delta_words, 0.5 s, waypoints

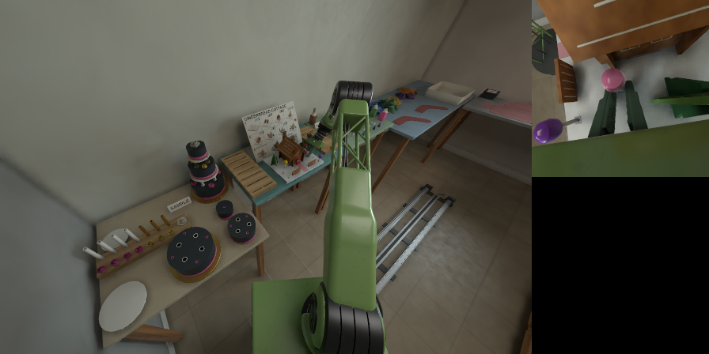R 269 758 937, -50 79 -36, -59 0 81, 16. Base. Camera 1632, 0 71 70, 100 0 0

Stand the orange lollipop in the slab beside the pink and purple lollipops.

R right 70 up 54 away 41 tipaway 1 cw 7 tipright 7 close 3
